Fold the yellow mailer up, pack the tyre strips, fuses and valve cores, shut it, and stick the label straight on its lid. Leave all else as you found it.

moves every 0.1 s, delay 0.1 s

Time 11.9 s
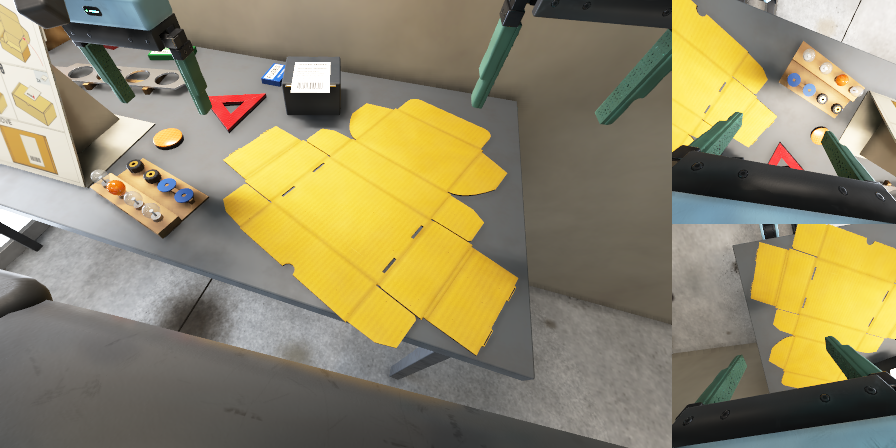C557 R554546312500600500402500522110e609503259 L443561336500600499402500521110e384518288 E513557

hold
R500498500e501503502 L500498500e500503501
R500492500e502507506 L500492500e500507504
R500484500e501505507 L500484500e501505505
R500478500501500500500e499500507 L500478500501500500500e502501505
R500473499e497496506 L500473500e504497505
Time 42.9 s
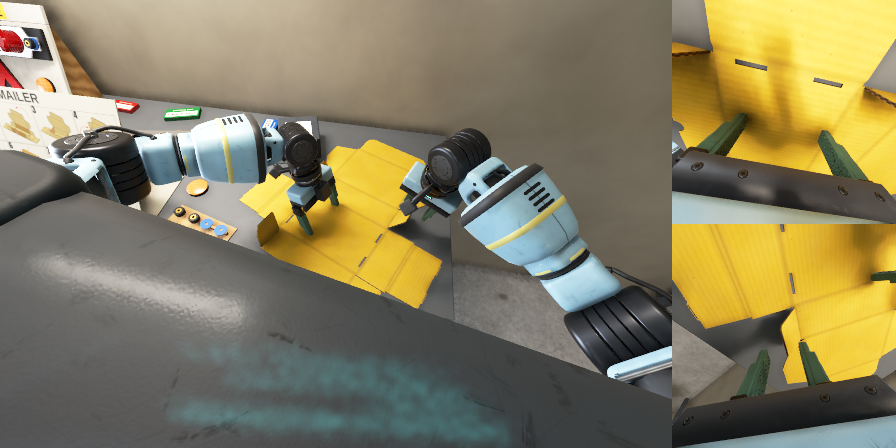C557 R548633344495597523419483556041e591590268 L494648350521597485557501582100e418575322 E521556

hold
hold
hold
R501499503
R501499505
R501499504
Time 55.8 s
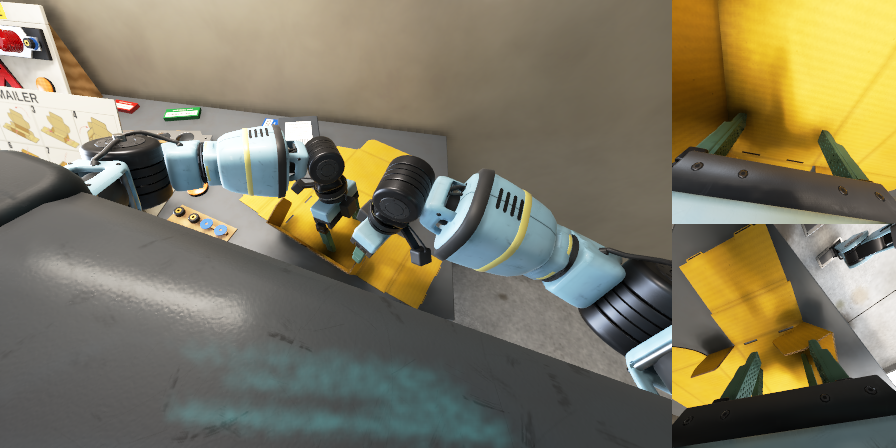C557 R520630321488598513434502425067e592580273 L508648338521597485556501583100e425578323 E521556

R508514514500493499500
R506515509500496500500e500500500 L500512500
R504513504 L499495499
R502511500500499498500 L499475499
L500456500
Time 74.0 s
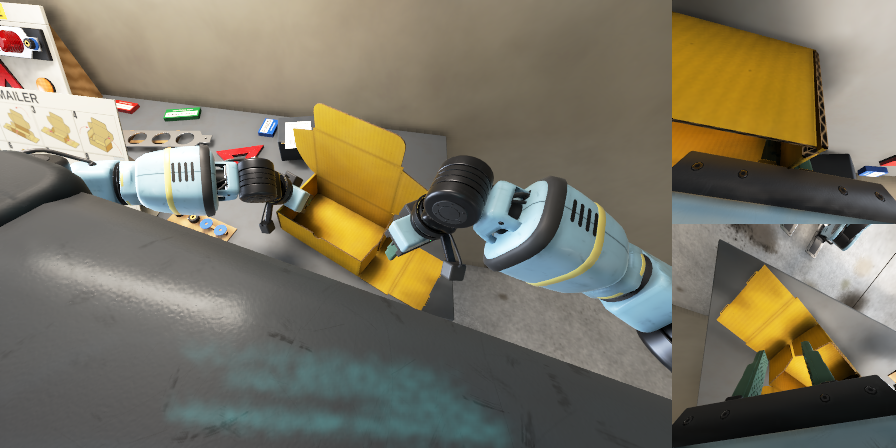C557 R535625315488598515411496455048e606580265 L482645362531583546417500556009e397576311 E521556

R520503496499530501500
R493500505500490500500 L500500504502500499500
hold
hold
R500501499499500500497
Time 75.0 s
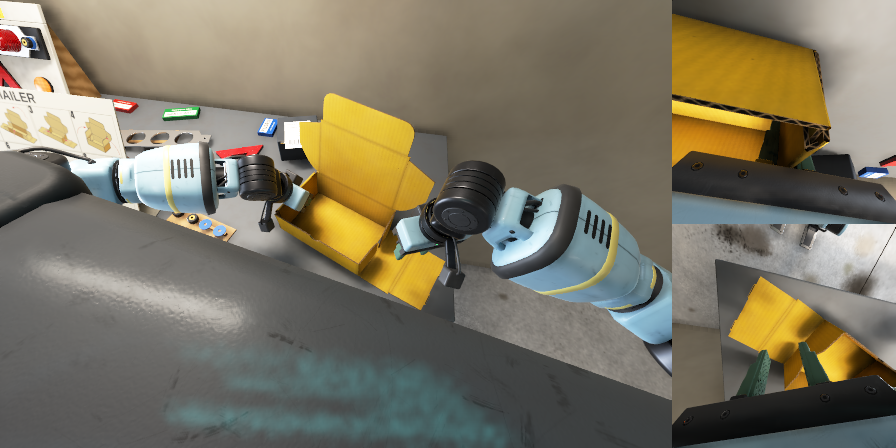C557 R539625313490598517402494479041e608582261 L482645361530585544417500556014e397575310 E521556

R517502493499527502500
R516503494499526501500
R516505494499526501500
R516510493499525501500e506507487
R517516493499524501500e506508486
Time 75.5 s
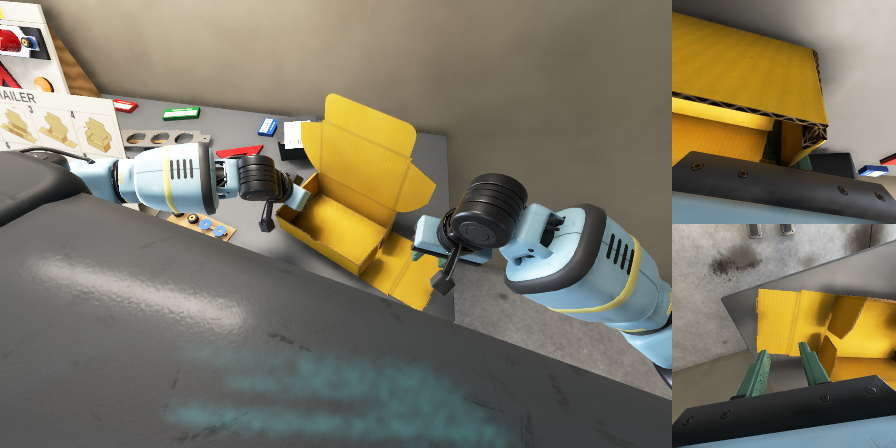C557 R548626309497598518405491529041e611586255 L482644361530584544417500556009e397575310 E521556

R517530494500521501500e505513481
R516541494500517501500e504517479 L500503499
R511529496500510501500 L500505500
L500508500
L500510500
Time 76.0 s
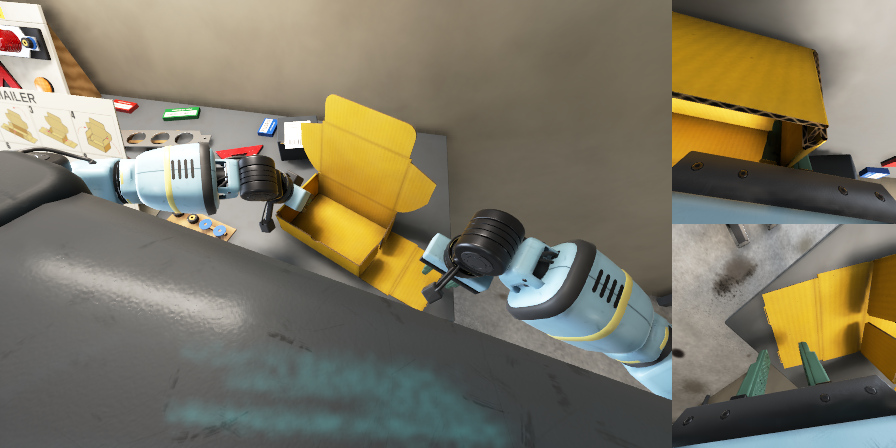C557 R556640307501598518418490556041e613592247 L482645361530585544417500556009e397575311 E521556

R499501500 L500512500
R500502500499500500500 L499514500
R500501501 L499515500500500500510
L499515500500500500505
L500514501
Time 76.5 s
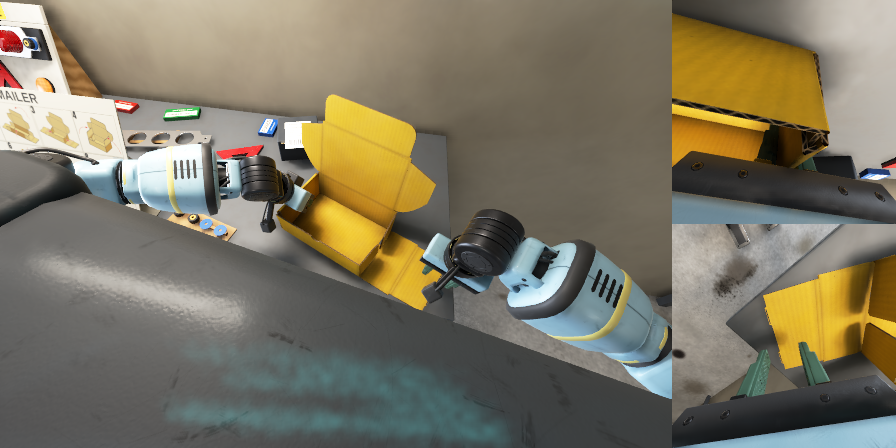C557 R556640307501598518418490556041e613593247 L483646362530585543417500556019e397576311 E521556

L500513501
L500513501
L500514501
hold
hold
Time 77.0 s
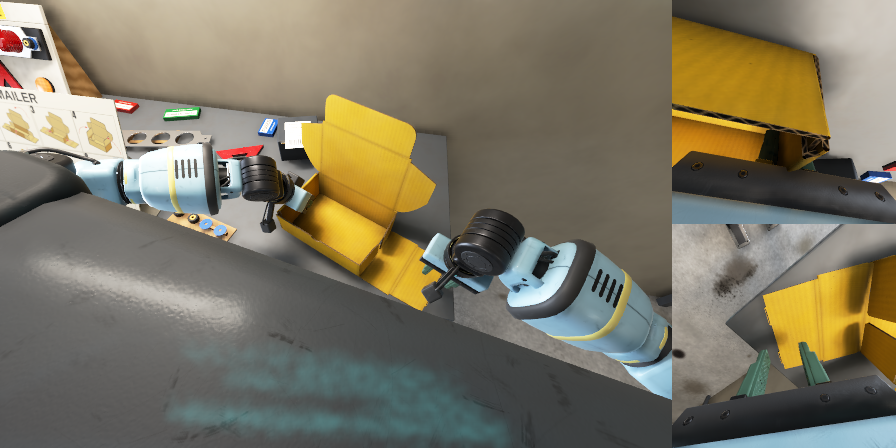C557 R556640307501598518418490556041e613593247 L483646361530586542418501557014e398576311 E521556

hold
hold
hold
hold
R500499502
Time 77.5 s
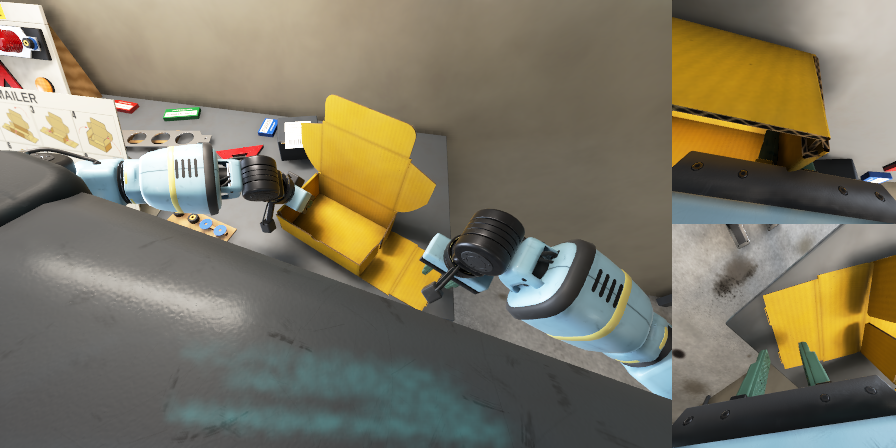C557 R556640307501598518418490556041e613593247 L483646361530586542418501557014e398576311 E521556

hold
hold
hold
L501505500
L502498498
L503497498
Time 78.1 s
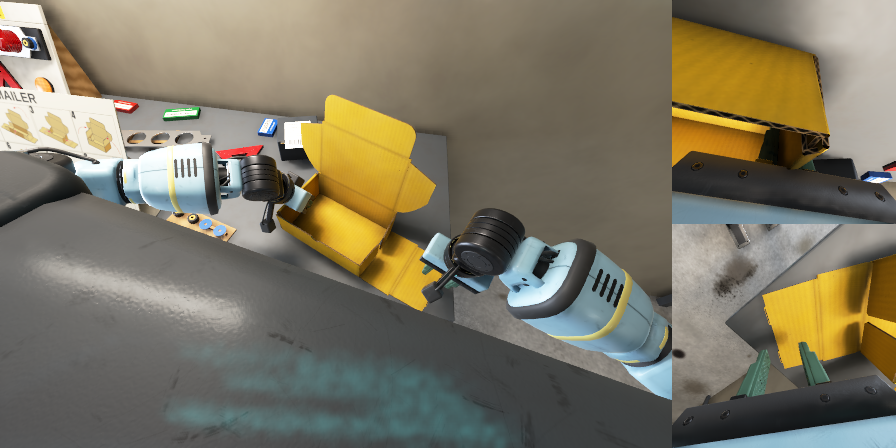C557 R555640307501598518418490556041e613593247 L483646361529586542418501557014e398576311 E521556

hold
L501500500502500499497
hold
L499502500501500500500
L499502500501499500496
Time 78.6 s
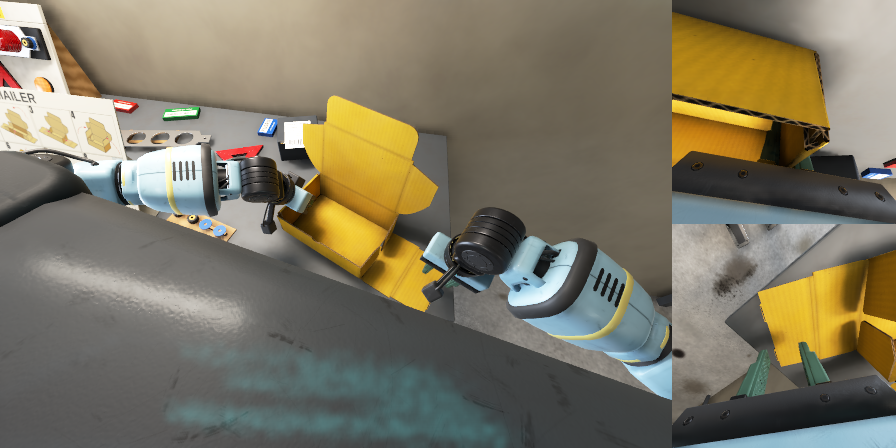C557 R556639307501598518418490556041e613592247 L484645360531585544418500557011e397576310 E521556

hold
L500502500500500500500
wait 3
L500504500
L500507500
L500512500
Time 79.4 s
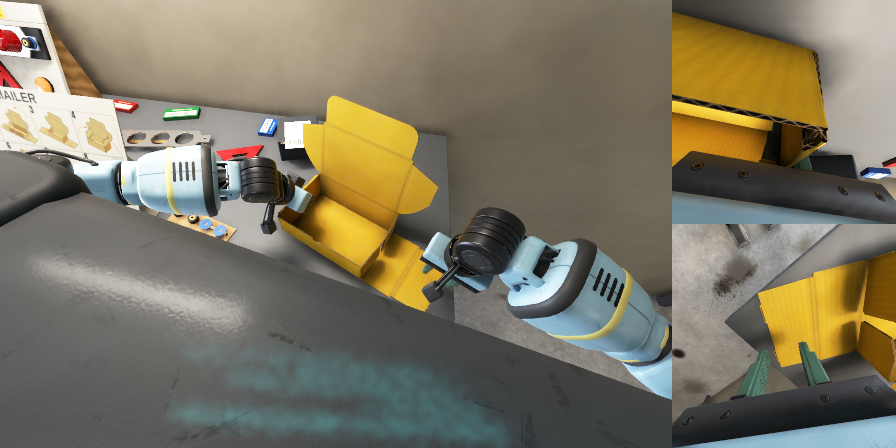C557 R556639307501598518418490556041e613592247 L483645360531584544418500557009e397576311 E521556

L500515500
L500518500
L499520500
L499520500
L499521500
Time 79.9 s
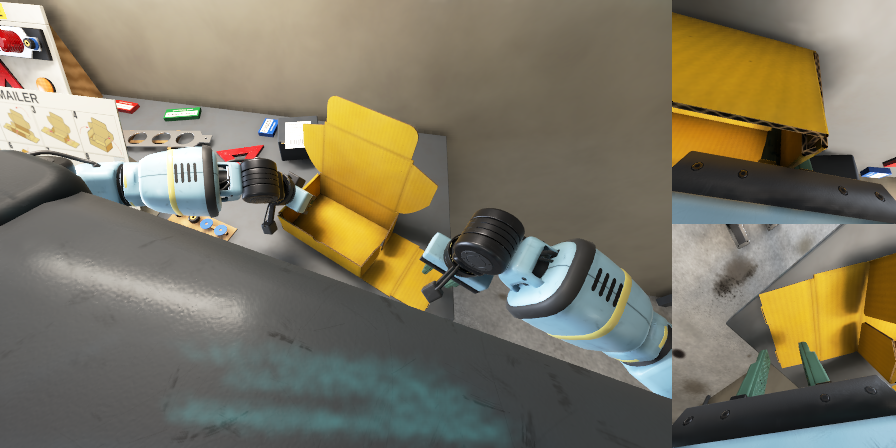C557 R556640307501598518418490556041e613593248 L484645361531584545418500557009e398577311 E521556

L499522500
hold
L500523500
L500524500
hold
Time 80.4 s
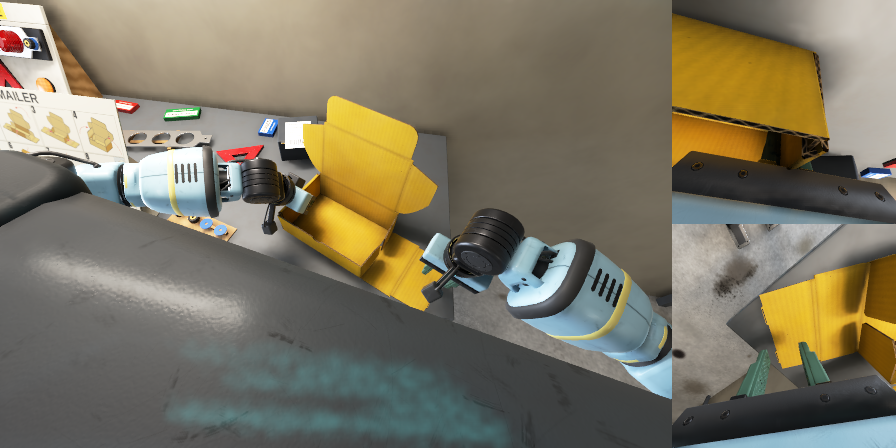C557 R556640307501598518418490556041e613593248 L484646361531584545418500557009e398577311 E521556

hold
hold
hold
hold
hold
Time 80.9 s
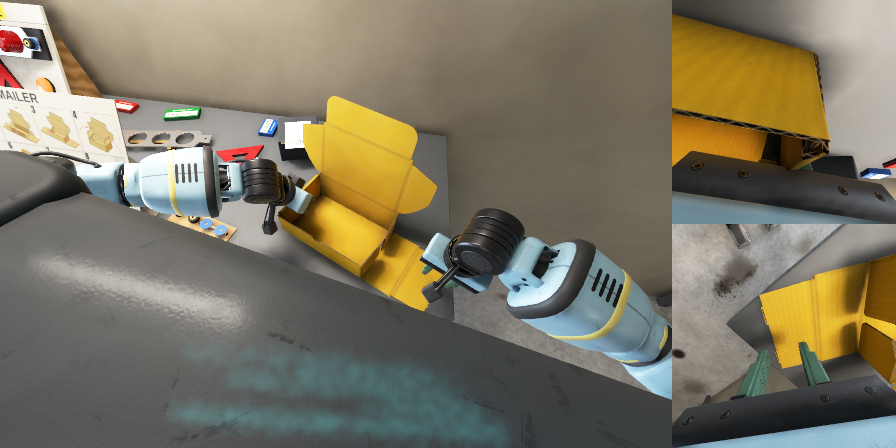C557 R555640307501598518418490556041e613593248 L483646361531584545417500556009e398577311 E521556

hold
hold
hold
L500524501
hold
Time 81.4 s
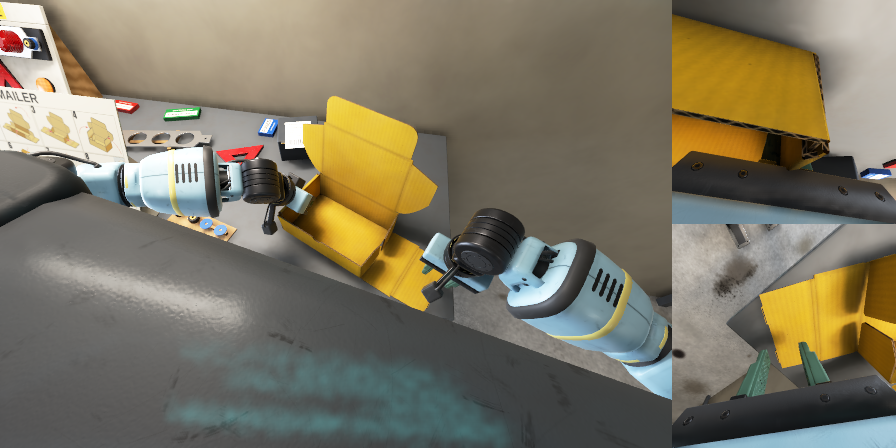C557 R556640307501598518418490556041e613593248 L483646361530584544417500556009e398577311 E521556

L500525501
L500526500
hold
L500526501
hold
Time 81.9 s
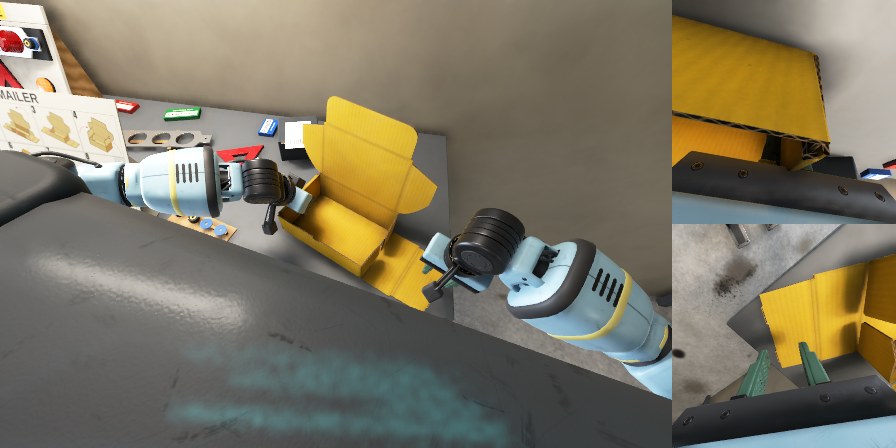C557 R556640307501598518418490556041e613593248 L483646361530584544417500556009e398577311 E521556

L500526501
hold
hold
hold
hold
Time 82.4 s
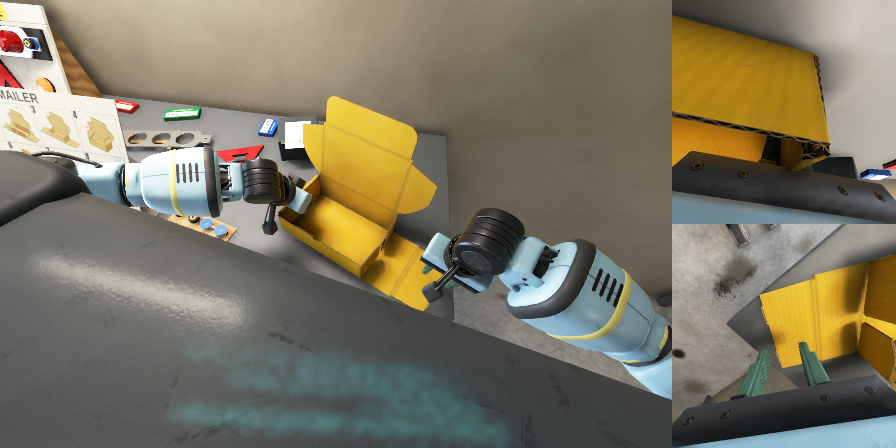C557 R556640307501598518418490556041e613593248 L483646361530585544417500556009e398577312 E521556

hold
hold
hold
hold
hold
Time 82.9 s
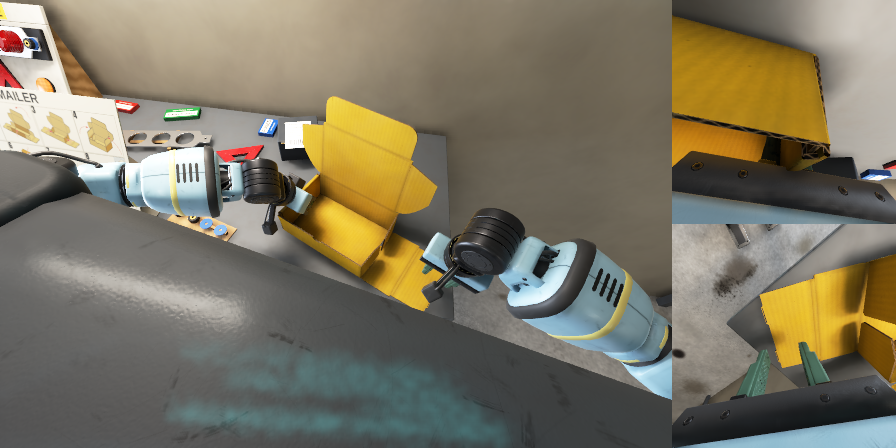C557 R556639307501598518418490556041e613593248 L483646361530585544417500556009e398577312 E521556

L500502503500500500500
hold
hold
hold
hold
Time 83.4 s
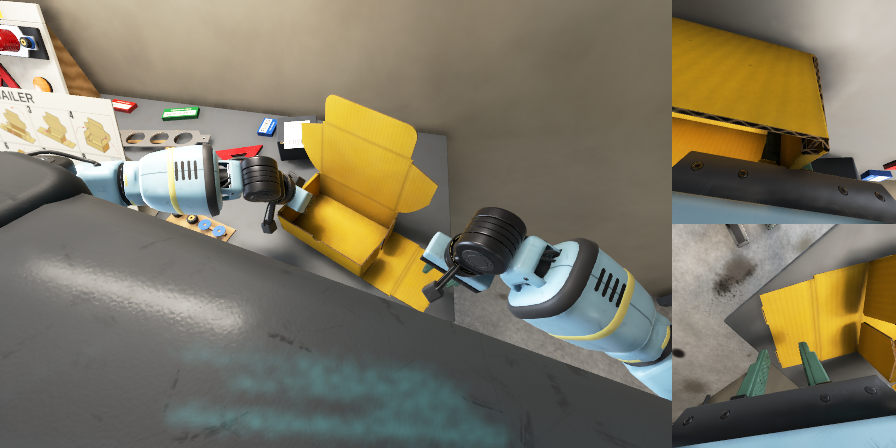C557 R555639307501598518418490556041e613592247 L483646361529585543417500556009e398577310 E521556

hold
hold
L500500500500500500500
hold
hold
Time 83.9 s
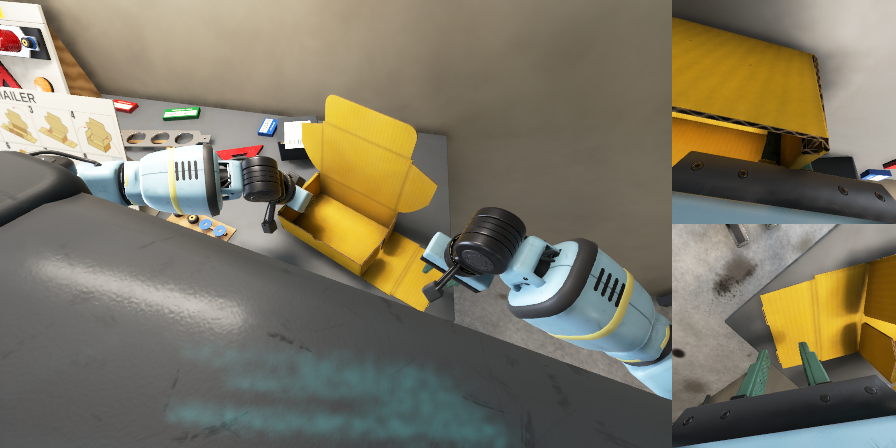C557 R556639307501598518418490556041e613592247 L483646361529585543417500556009e398577310 E521556

hold
hold
L500502500500500500504
hold
L499509499
L499521497
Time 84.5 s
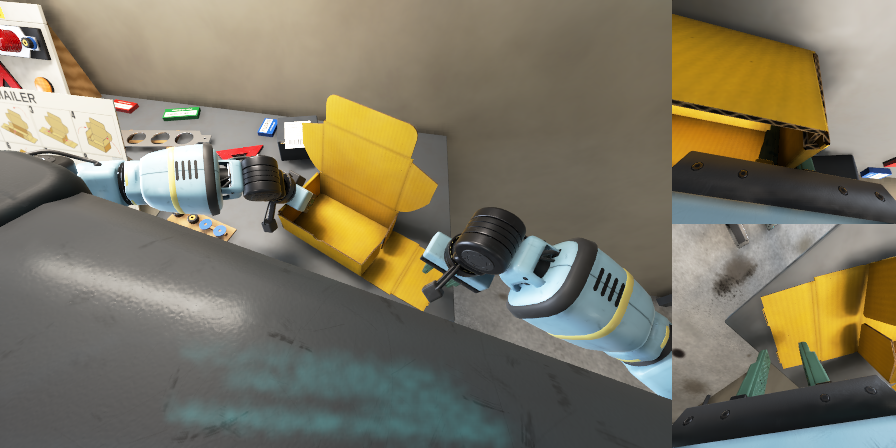C557 R556639307501598518418490556041e613592247 L483645361530585544417500556013e398576311 E521556

L499527496500500500500
L499527496500500500500
hold
hold
hold
